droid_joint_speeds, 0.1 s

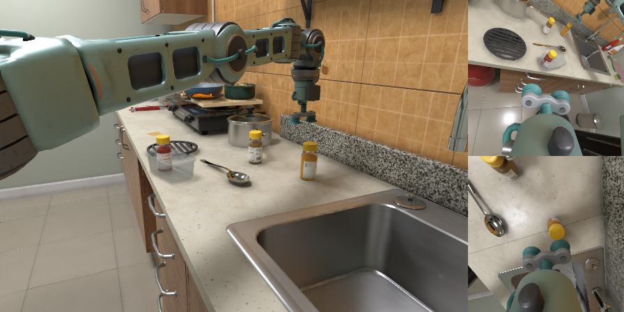R joints 104 13 -2 15 18 -87 106, 736 -428 165, 2 -1 -100, 68 -74 2, 40. L joints 137 40 22 96 -13 -42 125, 601 205 220, 19 -78 -59, -84 -45 31, 40. Torso joints 634. Camera -101 -570 334, 88 36 -30, 37 -93 0

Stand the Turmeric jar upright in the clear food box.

[0.02, 0.00, 0.01, 0.03, 0.04, 0.02, -0.04, 0.00, 0.01, 0.00, 0.00, 0.01, 0.00, 0.01, 0.00, 0.00, 0.000]
